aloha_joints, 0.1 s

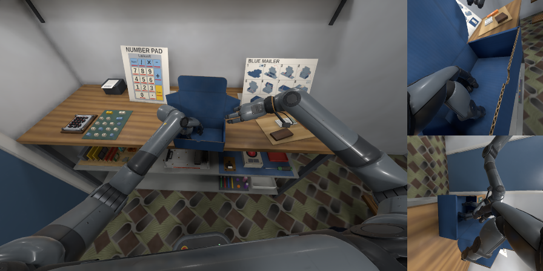R joints 16 63 -11 116 99 -57 -92, 573 -210 1023, 68 22 -70, -28 96 3, 79, tips 17 -1 124, 28 94 125, 6 95 124, -13 40 66. L joints 34 15 -32 88 42 -70 -10, 604 -8 879, -4 -5 -100, -61 79 -1, 47, tips 17 -15 124, 26 -78 125, 6 -79 125, -13 -40 67. Torso joints 683. Base. Head -6 49. Camera 122 -8 1435, 65 -6 -76, -10 -100 0
[0.593, 0.262, -0.558, 1.534, 0.729, -1.220, -0.169, 0.49, 0.017, -0.015, 0.124, 0.026, -0.078, 0.125, 0.006, -0.079, 0.125, -0.013, -0.040, 0.067, 0.288, 1.106, -0.185, 2.033, 1.732, -0.990, -1.610, 0.82, 0.017, -0.001, 0.124, 0.028, 0.094, 0.125, 0.006, 0.095, 0.124, -0.013, 0.040, 0.066, 0.683, 0.000, 0.000, 0.000, -0.100, 0.862]

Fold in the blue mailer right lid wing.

[0.590, 0.258, -0.563, 1.499, 0.741, -1.210, -0.184, 0.51, 0.016, -0.014, 0.124, 0.026, -0.078, 0.124, 0.006, -0.081, 0.126, -0.013, -0.040, 0.067, 0.458, 1.012, -0.253, 1.801, 1.770, -1.089, -1.793, 0.82, 0.017, -0.001, 0.124, 0.027, 0.094, 0.125, 0.006, 0.095, 0.124, -0.013, 0.040, 0.067, 0.682, 0.000, 0.000, 0.000, -0.102, 0.862]
